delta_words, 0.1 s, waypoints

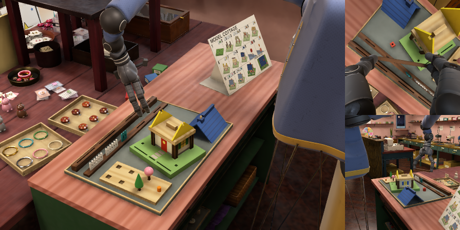R -119 928 1457, 35 94 1, 10 -3 -99, 126, tips 0 -75 177, 15 68 179, -15 78 178. Camera 1107, 0 57 82, 100 0 0

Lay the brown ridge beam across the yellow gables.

R right 25 up 18 near 40 ccw 16 tipright 1 close 14t500508501i500501500m500487502
